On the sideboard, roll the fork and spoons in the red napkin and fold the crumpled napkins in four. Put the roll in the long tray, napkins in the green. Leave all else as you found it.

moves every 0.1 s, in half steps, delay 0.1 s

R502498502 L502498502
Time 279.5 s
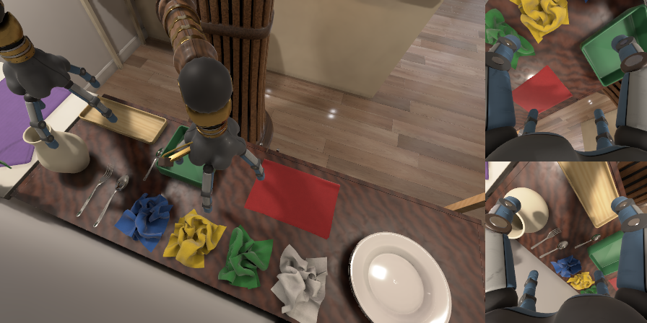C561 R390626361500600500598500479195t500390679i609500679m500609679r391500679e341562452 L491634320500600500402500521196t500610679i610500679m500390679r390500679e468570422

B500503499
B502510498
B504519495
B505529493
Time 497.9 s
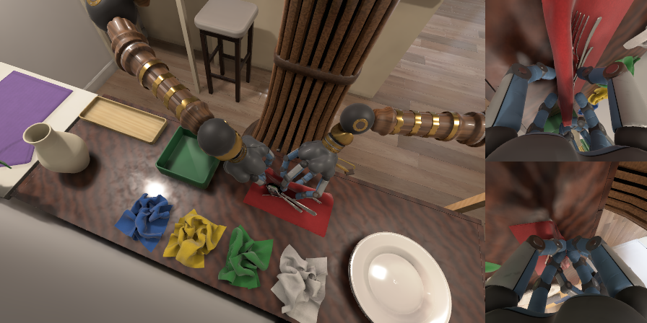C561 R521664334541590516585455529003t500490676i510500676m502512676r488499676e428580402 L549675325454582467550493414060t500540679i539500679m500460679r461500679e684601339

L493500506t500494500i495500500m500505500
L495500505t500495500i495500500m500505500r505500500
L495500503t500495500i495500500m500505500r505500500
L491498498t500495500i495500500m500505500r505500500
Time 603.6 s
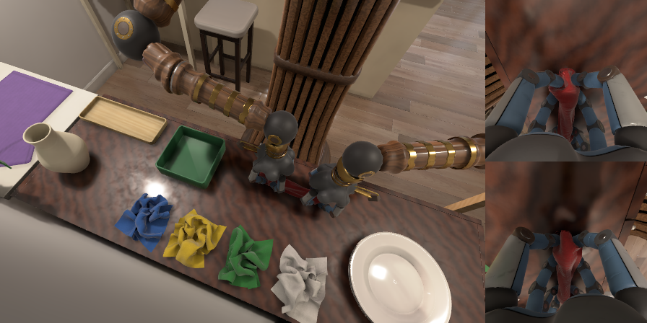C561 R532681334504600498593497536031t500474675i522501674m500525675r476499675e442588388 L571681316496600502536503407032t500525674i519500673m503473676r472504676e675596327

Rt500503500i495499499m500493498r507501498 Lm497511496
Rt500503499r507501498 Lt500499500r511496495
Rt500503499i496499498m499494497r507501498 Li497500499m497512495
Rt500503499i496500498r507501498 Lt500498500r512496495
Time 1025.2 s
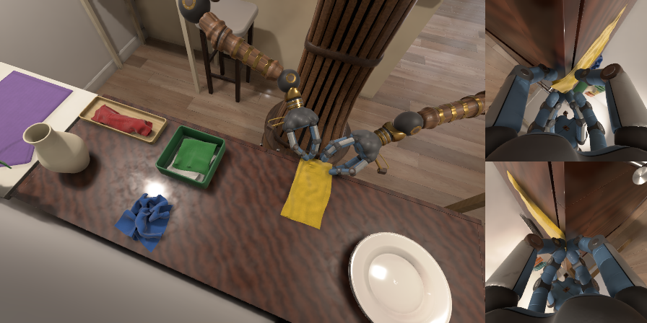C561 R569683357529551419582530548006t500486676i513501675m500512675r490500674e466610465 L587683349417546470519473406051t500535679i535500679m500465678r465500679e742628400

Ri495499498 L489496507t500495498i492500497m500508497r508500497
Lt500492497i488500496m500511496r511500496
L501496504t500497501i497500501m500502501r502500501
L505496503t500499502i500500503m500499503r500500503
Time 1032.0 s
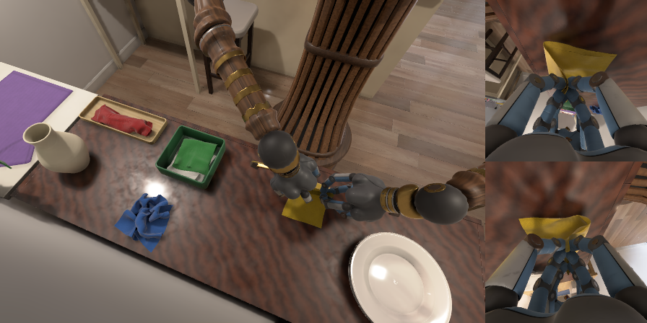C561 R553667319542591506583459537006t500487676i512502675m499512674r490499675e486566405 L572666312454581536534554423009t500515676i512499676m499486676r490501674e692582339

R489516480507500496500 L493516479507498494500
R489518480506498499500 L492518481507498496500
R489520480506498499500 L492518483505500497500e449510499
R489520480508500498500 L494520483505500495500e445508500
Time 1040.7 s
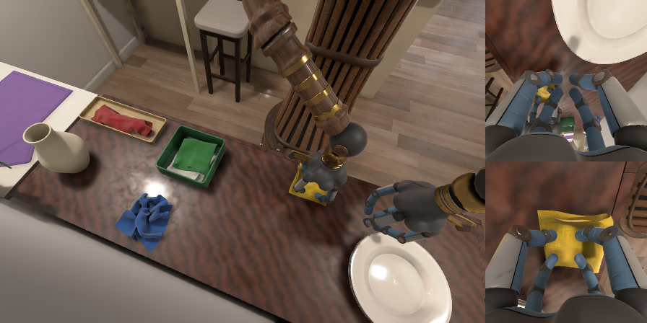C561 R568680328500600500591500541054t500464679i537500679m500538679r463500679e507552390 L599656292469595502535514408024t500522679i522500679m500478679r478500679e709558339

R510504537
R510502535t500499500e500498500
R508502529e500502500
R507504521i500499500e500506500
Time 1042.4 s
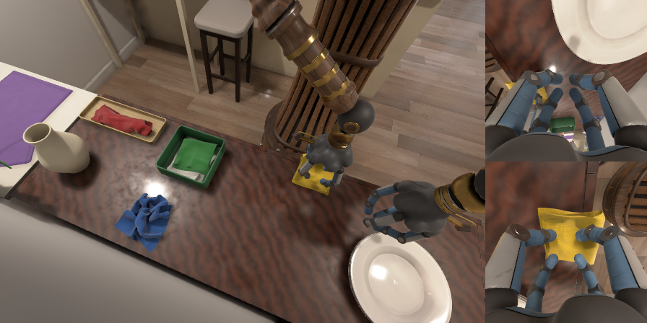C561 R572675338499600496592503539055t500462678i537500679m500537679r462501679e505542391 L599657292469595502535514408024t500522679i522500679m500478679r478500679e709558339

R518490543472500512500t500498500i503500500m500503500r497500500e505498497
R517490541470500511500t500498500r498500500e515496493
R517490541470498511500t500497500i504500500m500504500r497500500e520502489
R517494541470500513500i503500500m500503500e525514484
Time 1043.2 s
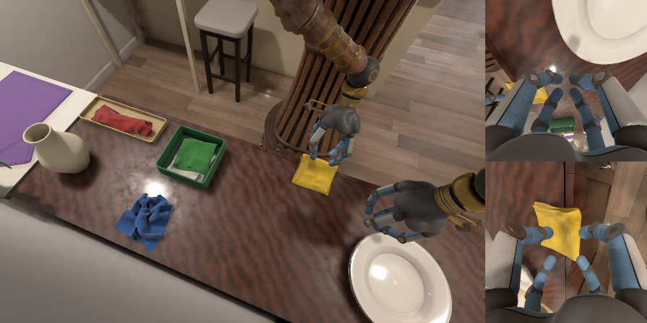C561 R579672353481586453588536530071t500455679i545500679m500545679r455500679e512545387 L599656293469595502535514408024t500522679i522500679m500478679r478500679e709558339

R509526523470500511500t500495500i505500500m500505500r495500500e523596491
R506530519472500510500t500498500i502500500m500502500r498500500e520602498 Le494500499
R500530510475500510500t500496500i504500500m500504500r496500500e525586501
R495524497477500509500e530556497
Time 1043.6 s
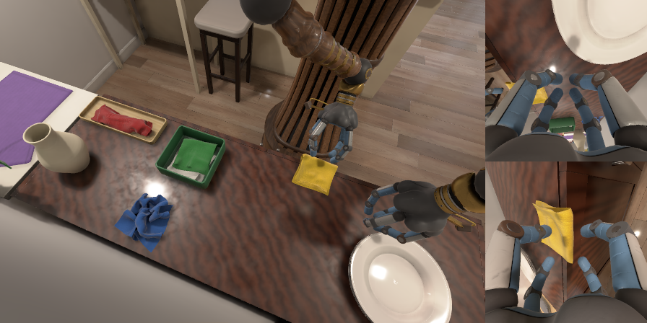C561 R581677357474572435585549521079t500450679i549500679m500550679r451500679e518564385 L599657293469595502536514408024t500522679i522500679m500478679r478500679e709558339

R493522487483500508500e528534496
R491516477489500505500
R489510478e493514506
R488506482e480514511
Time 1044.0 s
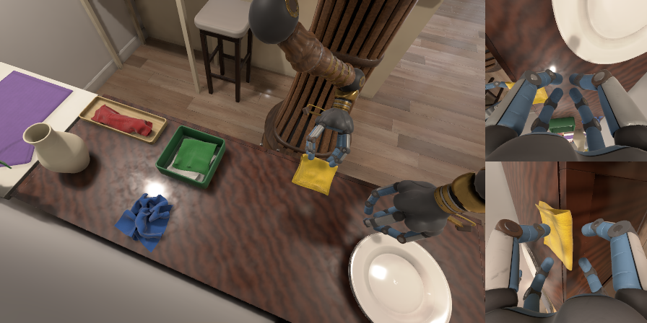C561 R579681353471561426582556514084t500448679i552500679m500552679r448500679e523572385 L599656292469595502536514408024t500522679i522500679m500478679r478500679e708557339

R490500482e476510512
R490498482500500500500e478508511
R493498487e485506507
R497500495t500502500i498500500m500497500r502500500
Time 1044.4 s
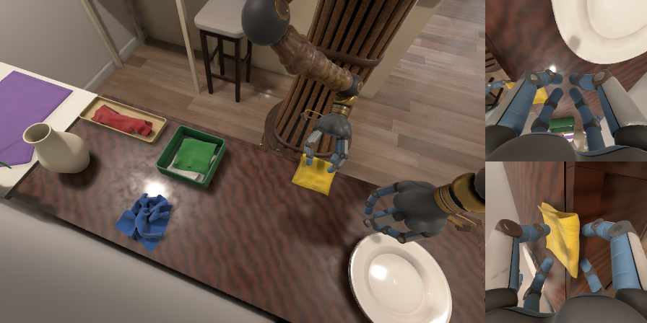C561 R577682349470561426582556514084t500448679i552500679m500552679r448500679e519574387 L599656293469595502535514408024t500522679i522500679m500478679r478500679e708557339

Rt500503499i495500499m500496499r505500499
Rt500507498i491500498m500491498r510500497
R498498502t500508498i488500497m500488497r512500497
R499498504t500505499i493499498m500493498r507500498
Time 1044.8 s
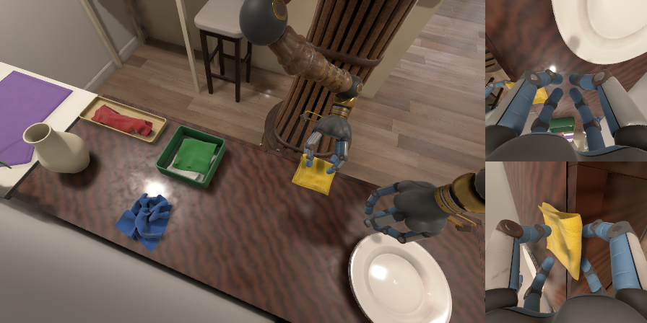C561 R577682348471561426582556514078t500452678i548501678m500549678r453500678e518575387 L599656292469595502536514408024t500522679i522500679m500478679r478500679e709558339

Rt500505499i491499498m499492498r507500499
R498498502t500502500i496499500m499496500r503500500
R499498504t500504500i493499499m499494499r505500499
Rt500502500i497499500m499497500r501500500
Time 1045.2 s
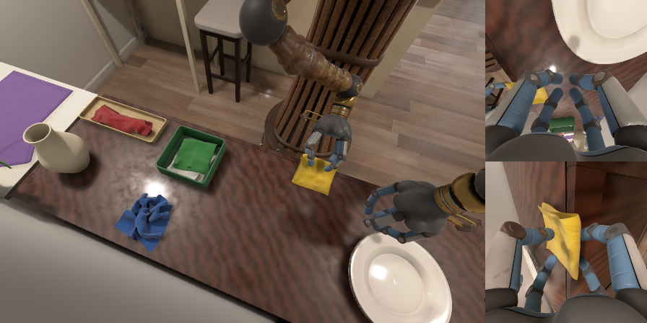C561 R577682348471561426582556514064t500458677i541501677m501541676r462500676e518575387 L599656292469595502536514408024t500522679i522500679m500478679r478500679e708558339

R500498502t500504499i494499498m500494499r504500499
R501498504t500502500i497499499m500497500r501500500
Rt500504500i494500499m500494499r504500500
Rt500501500i498500500m499498500r501500500
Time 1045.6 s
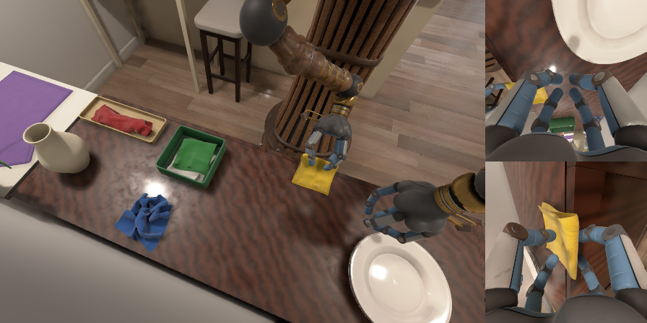C561 R577682349470561426582556514055t500462676i536500676m501537676r465500676e518575387 L599656292469595502536514408024t500522679i522500679m500478679r478500679e708558339

R499498504t500503499i495500499m499495499r505500499
R501498504t500501500i498500500m499498500r501500500
R501500506t500503500i496500499m500496499r504500499
Rt500501501i500500501m500499501r500500501
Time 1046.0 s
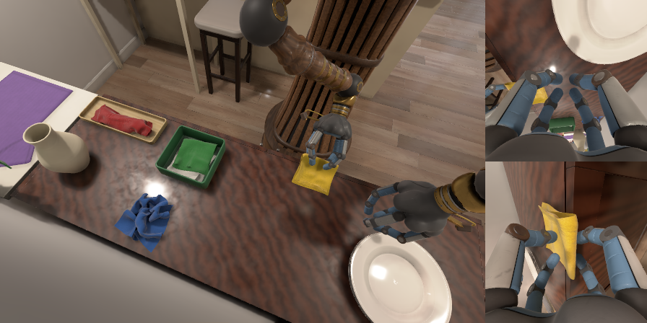C561 R577682349470561426582556514049t500465676i532500675m500533676r469500675e518575387 L599656292469595502536514408024t500522679i522500679m500478679r478500679e708558339

R499498506t500503500i497500500m500496500r504500500
R501498506t500497502i505500503m500505503r495500503
R502498508t500502502i500500503m500500503r500500503
R502498508t500508502i494500503m500494502r505500503
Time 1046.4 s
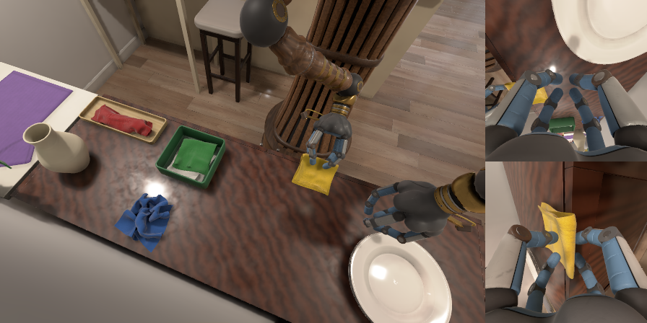C561 R578682350470561426582556514044t500467677i531500676m500531676r470500676e518576387 L599656292469595502536514408024t500522679i522500679m500478679r478500679e708558339

R502498508t500511501i490500501m500490501r510500501
R502498508t500501499i497500499m500497499r503500499
R499498506t500505498i492500497m500491497r508500497
Rt500508497i488500495m500487495r512500495
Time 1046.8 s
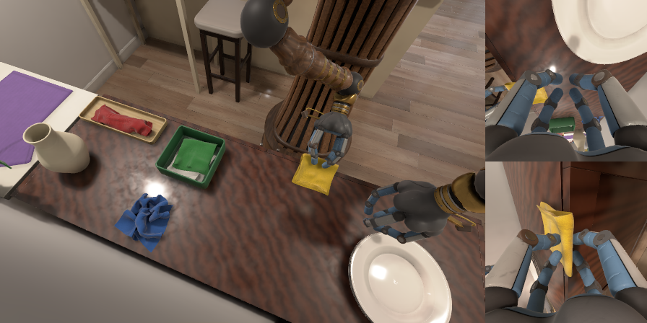C561 R578682351470561426582556514033t500474679i526500679m500526679r475500679e519576387 L599656292469595502536514408024t500522679i522500679m500478679r478500679e708558339

Rt500510497i487500495m500487495r513500495
hold
Rt500503499m500496498
hold
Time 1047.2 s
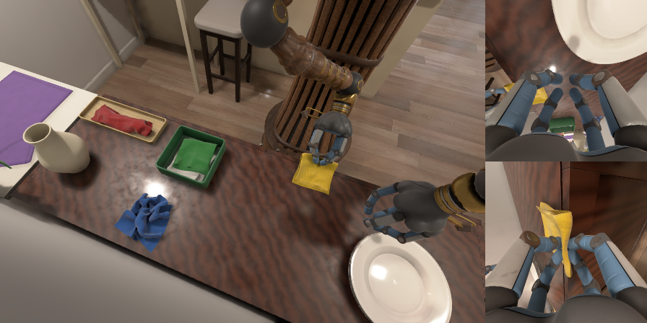C561 R578682352470561426582556514012t500482675i514500674m500514674r486500674e518576387 L599656292469595502536514408024t500522679i522500679m500478679r478500679e708558339

hold
Ri499500500
Rt500501500r503501499
Ri498500500m499497499
hold
Rt500502499r503501499
Ri498500499m499496499r504501499
hold
Ri497500499
hold
Rm499496498
Rt500502500r504501498
R501496504
R501490506
R502484508502500500500t500503499i496499498m499495498r505502498
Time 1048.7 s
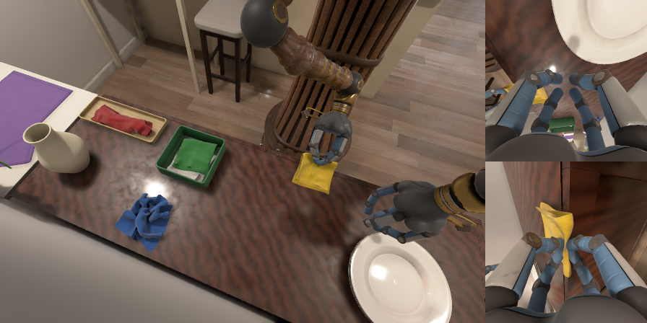C561 R578682352470561426582556514009t500485676i513501675m501513675r487498675e518576387 L599656292469595502536514408024t500522679i522500679m500478679r478500679e708558339

R502478510
R499470506505500497500e486472501
R496460501513500493500e470452505
R493454495517500492500i495499498m498494497r505502497e461442509
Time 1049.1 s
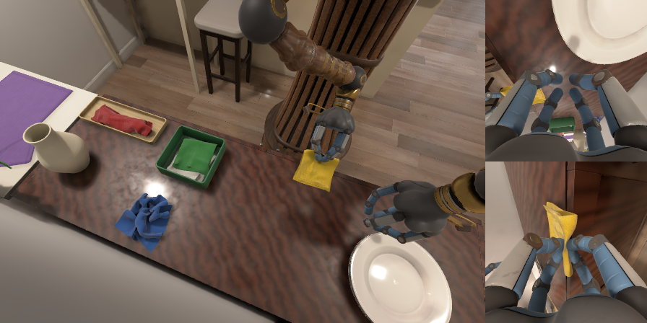C561 R579677353471563428582555515009t500485676i513501675m502513675r487498675e517572387 L599656292469595502536514408024t500522679i522500679m500478679r478500679e708557339

R493454495519500494500
R490454494519500494500
R486456493519500492500t500503498r506502497
R482456494519500492500
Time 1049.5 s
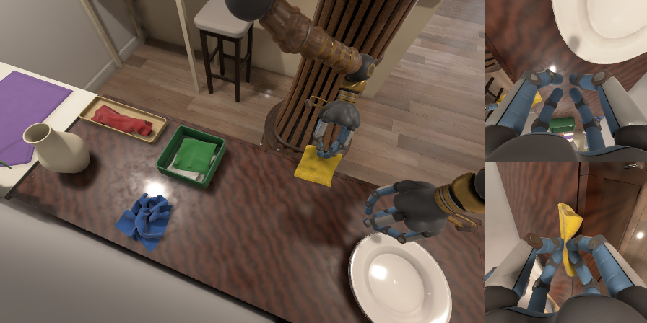C561 R577668352475574437585548522008t500485676i512501675m502513675r487498675e508560389 L599656292469595502535514408024t500522679i522500679m500478679r478500679e708557339

R476454495519500492500
R468456495519500492500e456436530
R462460494519500492500e456440534
R458464497517500492500
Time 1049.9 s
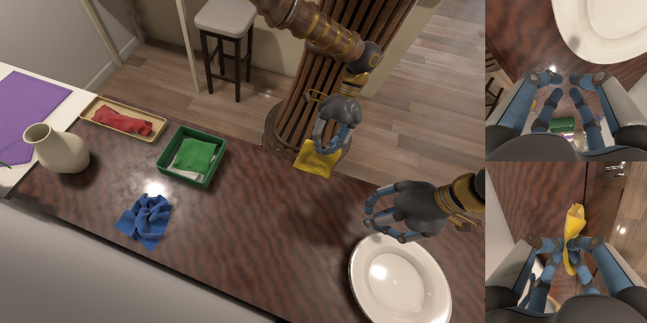C561 R572658351479583449588539528008t500485676i512501675m502513676r487498675e498547395 L599656292469595502535514408024t500522679i522500679m500478679r478500679e709557339

R456466497517500492500
R453468500517500494500
R448472507515500495500
R444480515513500493500
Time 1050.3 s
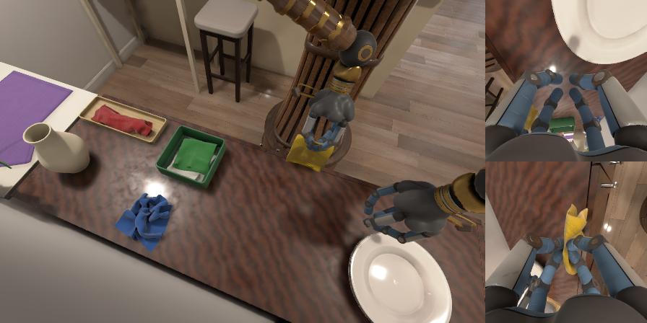C561 R563651350484590460589530533008t500485676i512501675m502513676r487498675e488536404 L599656292469595502536514408024t500522679i522500679m500478679r478500679e709557339

R439492520509500496500e456476549
R438498524507500496500e465480545
R438500526508500498500
R438500526508500498500
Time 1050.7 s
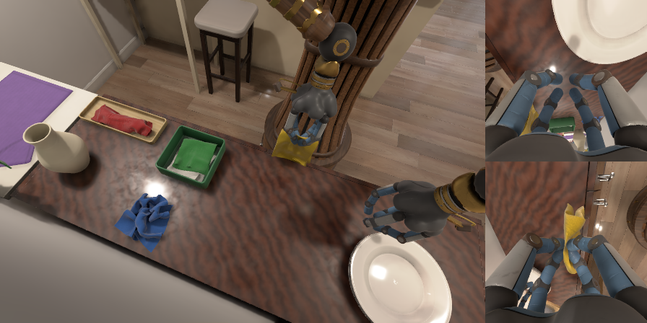C561 R550649354487594468590524535008t500485676i512501675m502513676r487498675e478529415 L599656293469595502536514408024t500522679i522500679m500478679r478500679e709558339

R436500527507500496500
R436500527507500496500
R436500527508502498500e473486545
R438500524506502499500e479484542
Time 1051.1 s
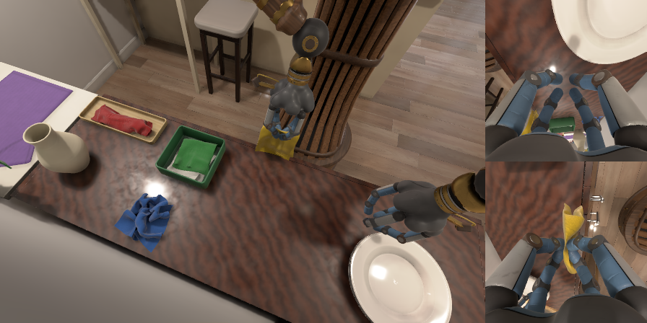C561 R536649360490596473591520537008t500485676i512501675m502513676r487498675e470526427 L599656293469595502536514408024t500522679i522500679m500478679r478500679e709558339

R440500524505500497500e477486546
R440500526507500496500e471504552
R440500526508500498500e462528558
R438502526508500498500
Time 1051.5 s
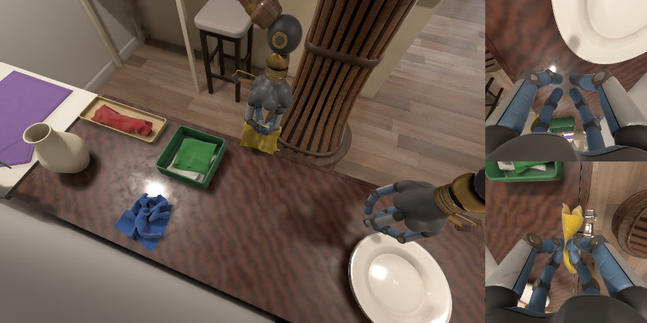C561 R522650365492597478591516537008t500485676i512501675m502513676r487498675e463524439 L599656293469595502536514408024t500522679i522500679m500478679r478500679e709558339

R436500527508500498500
R438500526505500497500
R440500526505500497500 L502498502
R440500526508500498500e489492535
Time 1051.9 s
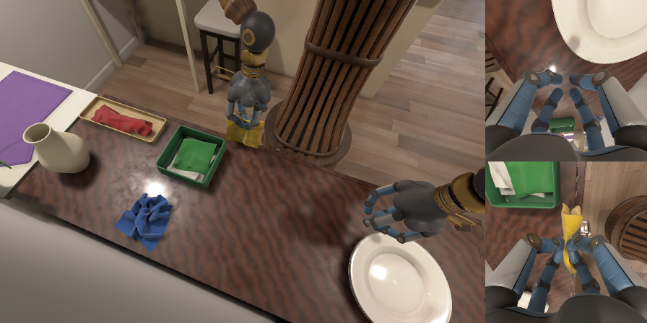C561 R510650370493598483592513538008t500485676i512501675m502513676r487498675e457525452 L599656293469595502536514408024t500522679i522500679m500478679r478500679e709558339

R440500524508500498500e492492530
R440500524506500499500e491498533
R440500526508500498500e490502531
R444498523508500498500e493502524
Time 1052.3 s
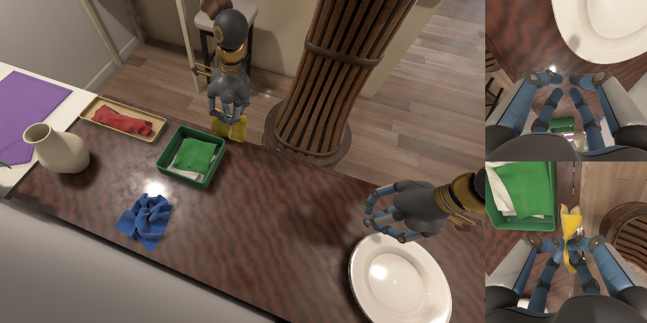C561 R495651376496599489592508539008t500485676i512501675m502513676r488498675e455523461 L599656293469595502536514408024t500522679i522500679m500478679r478500679e709558339

R451500519506500499500e494504520
R458500515504502499500t500503499e494508518
R466498512e496506511
R473498508502500500500e497504507
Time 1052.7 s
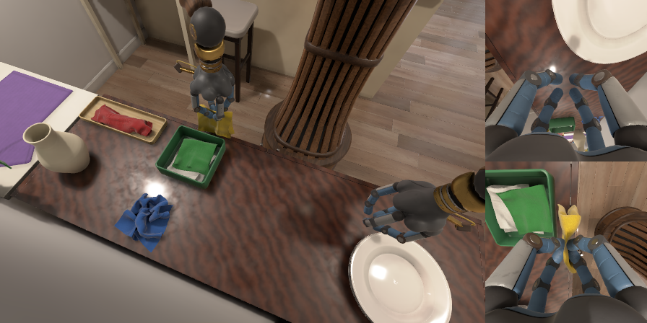C561 R483651380498600493592505539008t500485676i512501675m502513676r488498675e454523467 L599656293469595502536514408024t500522679i522500679m500478679r478500679e709558339

R479498507e498506502
R483498506502500500500e498506500
R487498505
R491498504
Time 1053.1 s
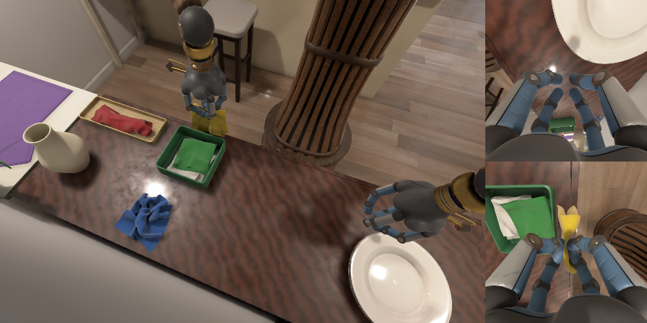C561 R477651382498600495592504539008t500485676i512501675m502513676r488498675e453524470 L599656293469595502536514408024t500522679i522500679m500478679r478500679e709558339

R495498503
R497498503
hold
hold
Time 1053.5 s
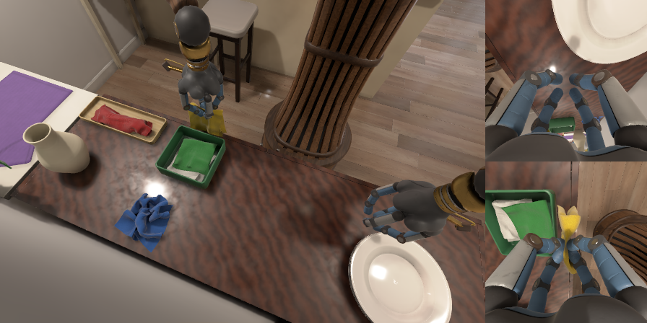C561 R476651382498600495592503539008t500485676i512501675m502513676r488498675e453524471 L599656293469595502536514408024t500522679i522500679m500478679r478500679e709558339

R502498502
hold
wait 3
R500498498502500500500
R499500494
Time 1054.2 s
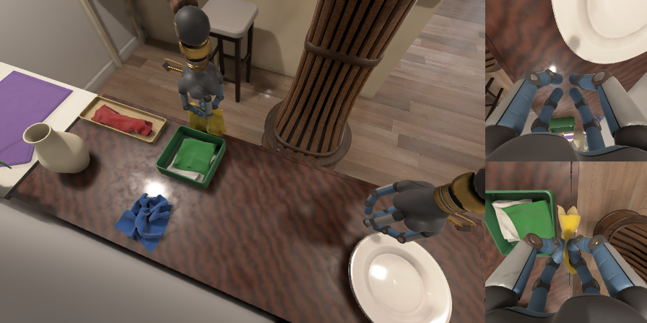C561 R476651382498600495592504539008t500485676i512501675m502513676r488498675e453524471 L599656293469595502536514408024t500522679i522500679m500478679r478500679e709558339

R497502486502500500500
R496502480504500499500
R492504475506500499500
R490506472506500499500
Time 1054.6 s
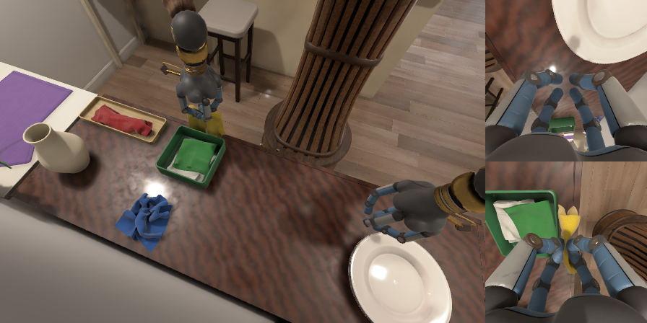C561 R474651379499600497592502539008t500485676i512501675m502513676r488498675e453526468 L599656293469595502536514408024t500522679i522500679m500478679r478500679e709558339

R490506472506500499500e505518460
R489504470505500497500e507518457
R489504470506500499500
R490506472504500499500
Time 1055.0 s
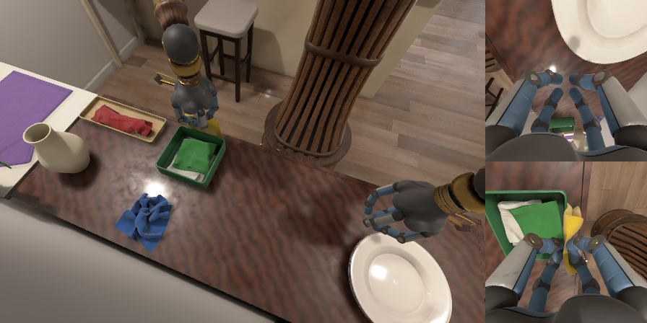C561 R472653373501600502592498539008t500485676i512501675m502513676r488498675e454530460 L599656293469595502536514408024t500522679i522500679m500478679r478500679e709557339

R490508472504500499500
R490510472
R492512471502500500500
R490512472502500500500e509526465
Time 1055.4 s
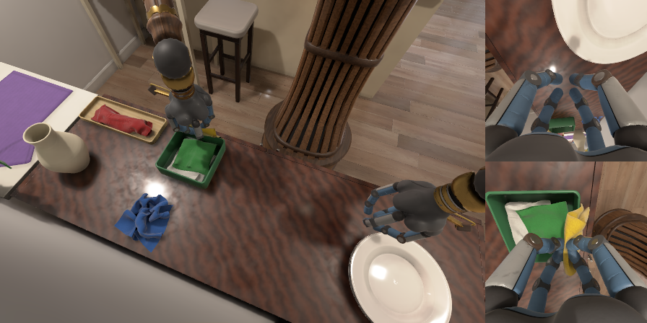C561 R469655366502600506592496539008t500485676i512501675m502513676r488498675e455535453 L599656293469595502536514408024t500522679i522500679m500478679r478500679e709557339

R490510474502500500500e511524459
R490512474502500500500e512526461
R490512474502500500500
R490512475
